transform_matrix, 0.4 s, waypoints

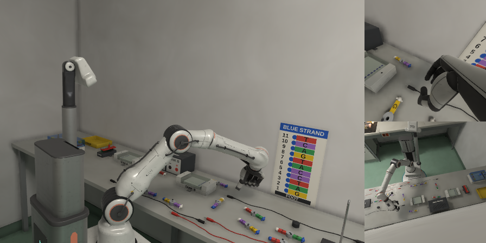R 733 -140 77, -8 35 -93, 97 25 0, 11, tips 24 43 155, 25 90 156, 9 62 105, -14 57 94, -30 56 85. Base. Camera -521 -884 720, 71 68 -21, 70 -71 7
matrix: -0.231 0.969 -0.084 0.733 0.905 0.246 0.348 -0.140 0.358 0.004 -0.934 0.077; gripper: 0.011; thumb: 0.024 0.043 0.155; index: 0.025 0.090 0.156; middle: 0.009 0.062 0.105; ring: -0.014 0.057 0.094; little: -0.030 0.056 0.085
base: 0.000 0.000 0.000

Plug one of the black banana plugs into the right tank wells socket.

matrix: -0.258 0.962 -0.086 0.722 0.897 0.272 0.347 -0.105 0.358 0.012 -0.934 0.033; index: 0.025 0.090 0.157; little: -0.030 0.055 0.085
